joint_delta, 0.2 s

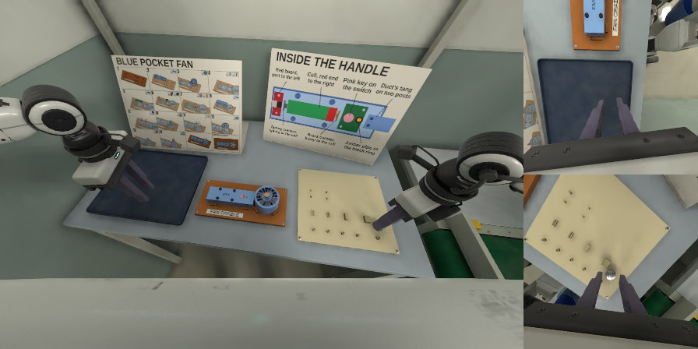R joints 96 83 -110 133 -99 79 -152, 306 -332 42, 0 0 -100, 38 -92 0, 40. L joints 104 71 -113 119 90 -80 -41, 381 325 69, 0 0 -100, -100 -3 0, 29. Torso joints 343. Base. Head 0 55. Camera 142 0 495, 57 0 -82, 0 -100 0

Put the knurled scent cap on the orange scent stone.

R489496495495489488460500 B500500500
